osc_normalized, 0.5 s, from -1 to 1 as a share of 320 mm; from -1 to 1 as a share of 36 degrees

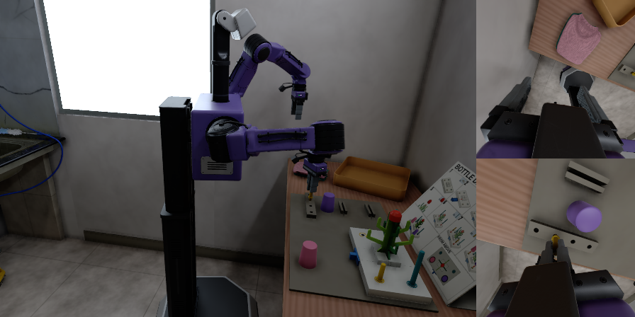R 429 -2 80, 0 1 -100, 32 -95 0, 11. L 428 402 291, 0 0 -100, 0 -100 0, 94. Base. Camera 71 -1102 639, 4 93 -37, 100 -3 3

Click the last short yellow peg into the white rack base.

[0.029, -0.317, 0.136, -0.003, 0.011, -0.576, 1.00, 0.000, 0.000, 0.000, 0.000, 0.000, 0.000, -1.00, 0.000, 0.000, 0.000]
